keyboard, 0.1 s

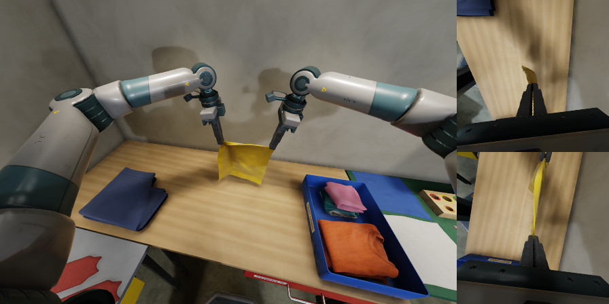R 182 387 488, -17 98 6, 16 -4 99, 3. L -34 388 523, 18 98 1, 17 -4 99, 4. Base. Camera 675, 0 65 76, 100 0 0

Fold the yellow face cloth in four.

R> x2 L> x4
